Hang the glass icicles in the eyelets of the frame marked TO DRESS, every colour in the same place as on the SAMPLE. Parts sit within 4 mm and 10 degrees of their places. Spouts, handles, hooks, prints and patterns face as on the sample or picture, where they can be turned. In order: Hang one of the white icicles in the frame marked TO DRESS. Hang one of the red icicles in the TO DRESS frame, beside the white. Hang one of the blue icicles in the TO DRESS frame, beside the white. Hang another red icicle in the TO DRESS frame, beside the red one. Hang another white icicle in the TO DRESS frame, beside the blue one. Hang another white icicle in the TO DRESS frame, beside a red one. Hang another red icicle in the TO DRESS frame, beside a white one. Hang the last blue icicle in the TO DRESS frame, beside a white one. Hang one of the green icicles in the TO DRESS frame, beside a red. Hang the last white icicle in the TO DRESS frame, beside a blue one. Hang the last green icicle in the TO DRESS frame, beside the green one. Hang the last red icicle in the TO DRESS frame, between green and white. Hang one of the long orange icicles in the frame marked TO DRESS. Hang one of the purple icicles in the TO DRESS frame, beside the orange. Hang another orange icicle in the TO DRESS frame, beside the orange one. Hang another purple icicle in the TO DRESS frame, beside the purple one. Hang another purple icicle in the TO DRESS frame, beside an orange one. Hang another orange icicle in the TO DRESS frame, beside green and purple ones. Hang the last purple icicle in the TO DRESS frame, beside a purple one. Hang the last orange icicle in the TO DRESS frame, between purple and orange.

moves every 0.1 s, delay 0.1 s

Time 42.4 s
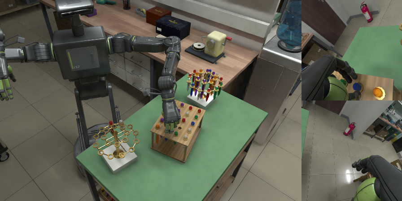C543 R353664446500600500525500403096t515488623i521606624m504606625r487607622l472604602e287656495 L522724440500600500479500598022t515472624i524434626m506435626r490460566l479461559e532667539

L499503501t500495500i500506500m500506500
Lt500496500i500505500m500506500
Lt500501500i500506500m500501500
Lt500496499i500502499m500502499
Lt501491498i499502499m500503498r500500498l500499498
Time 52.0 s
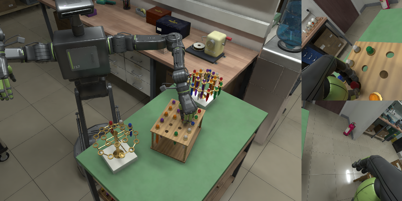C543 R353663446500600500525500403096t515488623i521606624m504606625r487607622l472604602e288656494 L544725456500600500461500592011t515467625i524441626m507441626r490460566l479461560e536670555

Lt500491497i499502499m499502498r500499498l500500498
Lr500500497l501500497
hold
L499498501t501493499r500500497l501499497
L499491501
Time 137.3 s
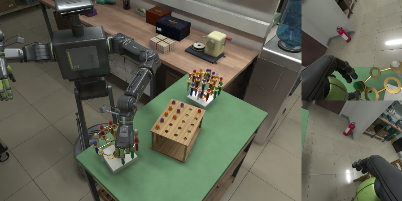C543 R353664446500600500525500403096t515488623i521606624m504606625r487607622l472604602e287656495 L470721405499600500510500599024t515473625i524434626m506434626r490460566l478461560e502663500

L518482514500497500500e511487512
L528492521500495500500
L537497527500494500500
L543499531500493500500
L546499533500492501500e528498533
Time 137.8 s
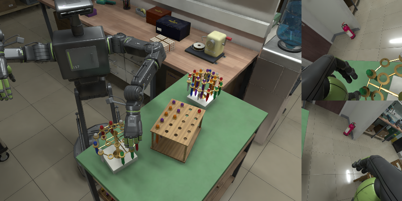C543 R352664446501600500525500403096t515488623i521606624m504606625r487607622l472604602e287656495 L481714413500600500503500600023t515473625i524434626m506434626r490460566l478461560e511658509

L545500534500491501500e525498533
L545499534500491500500e524501535
L545499533500492500500e521503534
L545500532501492500500
L545500533501492500500
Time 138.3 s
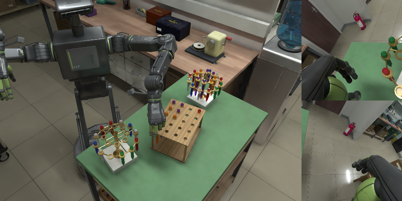C543 R353663446500600500525500403096t515488623i521606624m504606625r487607622l472604602e287656495 L506714430500600499487501599023t515473625i524434626m506434626r490460566l478461560e525658529

L545499533500492500500
L545499533500492500500
L544499533500492500500e510507531
L545499533500492500500e508506531
L544499532500492500500
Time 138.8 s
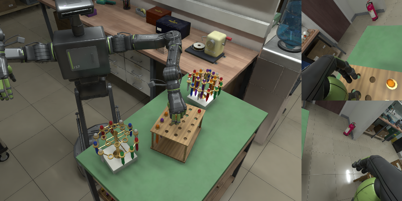C543 R353663446500600500525500403096t515488623i521606624m504606625r487607622l472604602e287656495 L531714447500600500472500596023t515473625i524434626m506434626r490460566l478461560e533663548

L544500533501491500500
L544501533501491500500
L543504531500492499500
L540508529500493499500
L534510525500494500500
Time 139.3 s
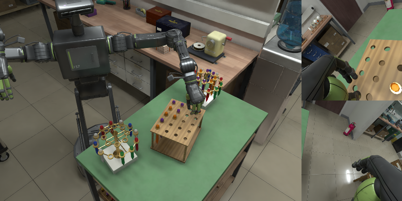C543 R353663446500600500525500403096t515488623i521606624m504606625r487607622l472604602e287656495 L556715464500600500457500590023t515473625i524434626m506434626r490460566l478461560e536669562

L524509518500495500500
L514505511
L505501505500499499500
hold
hold
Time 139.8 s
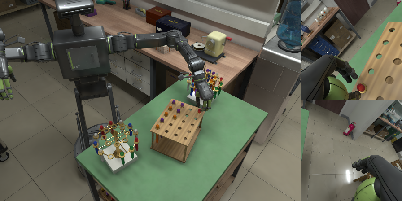C543 R353663446500600500525500403096t515488623i521606624m504606625r487607622l472604602e287656494 L568719472500600500451500587023t515473625i524434626m506434626r490460566l478461560e536672568

hold
hold
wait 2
L497498500
hold
hold
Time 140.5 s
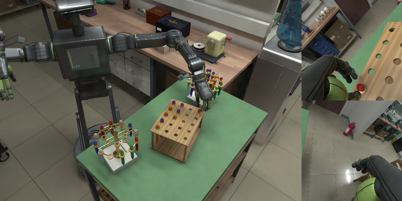C543 R353663446500600500525500403096t515488623i521606624m504606625r487607622l472604602e287656494 L567719472500600500451500587023t515473625i524434626m506434626r490460566l478461560e536672568

hold
L499502501
L499506501
L499511501
L499513501t500493500i500506500m500505500
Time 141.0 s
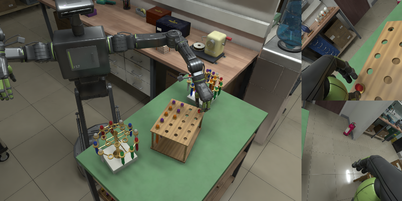C543 R353663446500600500525500403096t515488623i521606624m504606625r487607622l472604602e287656495 L567721472500600500451500587023t515473625i524434626m506434626r490460566l478461560e536672568

L499510500
L499505501t500493500i499506500m500506500
L499502501t500493500i499507500m500506500
Lt500499499i500502499m500506499
Li500501499m500506500
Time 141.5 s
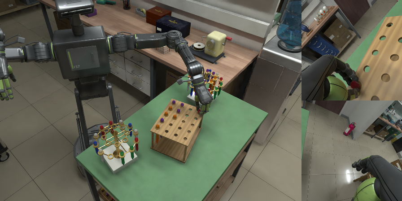C543 R353663446500600500525500403096t515488623i521606624m504606625r487607622l472604602e287656495 L567725472500600500451501587011t514466626i524440627m506441626r490460566l478461560e536673568

Lt501492498i499504499m500502499
Lt501489497i499505499m500500499r500499498l501500498
Lr500500497
L499498501m500501499l501500497
L499491501m500503499r500500497
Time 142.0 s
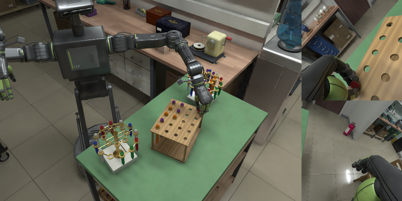C543 R353663446500600500525500403096t515488623i521606624m504606625r487607622l472604602e287656494 L567726472500600500451500587009t514466625i524441626m506441625r490460564l479461558e536673568

L499481500i499506498l500500498
L499466500
L498454501t502492498r499499498l500499498e499489497
L496446499e499485493
L492447497500501500500e499484489
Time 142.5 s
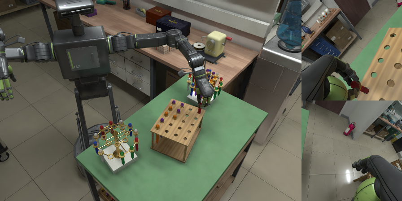C543 R353663446500600500525500403096t515488623i521606624m504606625r487607622l472604602e287656495 L567710472500600500451500587009t514466625i525441626m506442625r490460560l479460555e536671567

L484458492500503500500e498484489
L476469486500504500500e498486487
L467482480501505500500e498489483
L459492475501506500500e497489482
L455497473500507500500e496488482
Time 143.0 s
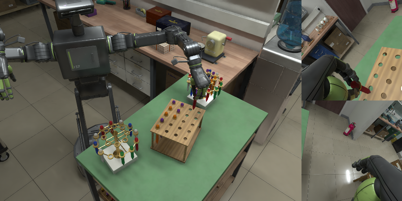C543 R353663446500600500525500403096t515488623i521606624m504606625r487607622l472604602e288656494 L555694464500600500457500590009t514466625i524441626m506442625r490459560l479460554e535663561

L453497472499507500500
L453498471499507500500
L453498471500507500500
L453498471500507500500
L453498471500507500500e489487470
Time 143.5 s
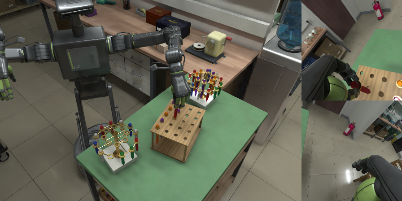C543 R353663446500600500525500403096t515488623i521606624m504606625r487607622l472604602e288656494 L530693449500600500469500595009t514466625i525441626m506442625r490459560l479460554e532657549

L453499472500507500500e487487469
L453499472500507500500e485489468
L453499471499507500500e483492467
L453498471499507500500e480492466
L454498471500507500500e478494466
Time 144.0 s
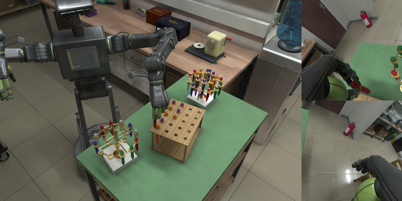C543 R353664446500600500525500403096t515488623i521606624m504606625r487607622l472604602e287656495 L504693432500600500482500598009t514466625i525441626m506442625r490459560l479460554e524651532

L454497472500507500500e475494465
L453498472499507501500e473495465
L454499471499508500500
L455498472499508500500
L455499472500507500500
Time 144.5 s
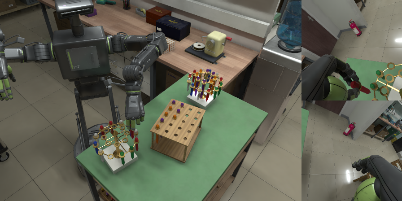C543 R353663446500600500525500403096t515488623i521606624m504606625r487607622l472604602e287656495 L479693416500600500496500600009t514466625i525441626m506442625r490459560l479460554e510648513

L459502475500506500500
L464507478499505500500e469506475
L473513483499504500500e476507483
L481518489499503500500
L490516495
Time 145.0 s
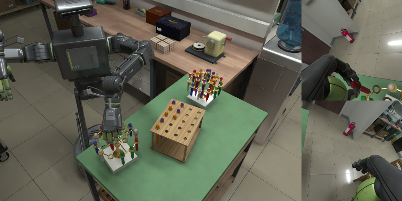C543 R352664446500600500525500403096t515488623i521606624m504606625r487607622l472604602e287656495 L459698404500600501506499600009t514466625i525441626m506442625r490459560l479460554e494651499

L497510498499501500500
L500504501
hold
hold
hold
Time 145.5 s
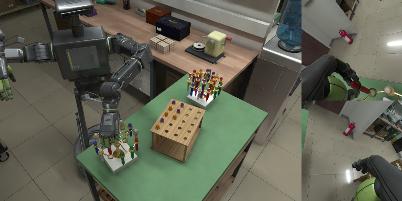C543 R353664446500600500525500403096t515488623i521606624m504606625r487607622l472604602e287656495 L457702403500600500507500600009t514466625i525441626m506442625r490459560l479460554e492654497

hold
hold
L503499502
hold
hold
hold
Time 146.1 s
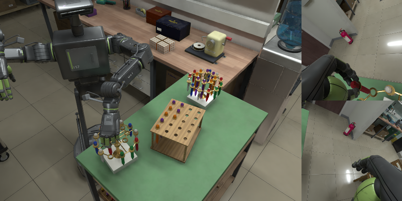C543 R353664446500600500525500403096t515488623i521606624m504606625r487607622l472604602e287656495 L457702403500600500507500600009t514466625i525441626m506442625r490459560l479460554e492654497

L500499502
L499500502
L498501503
L498502503
L499502502
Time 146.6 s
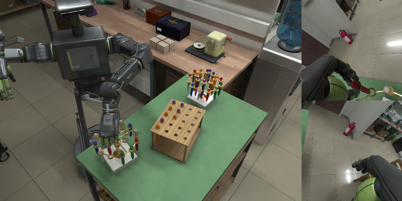C543 R353664446500600500525500403096t515488623i521606624m504606625r487607622l472604602e287656495 L456703403500600500507500600009t514466625i525441626m506442625r490459560l479460554e492654497

L499503502
L499506502
L501509502
L502514502
L502518502
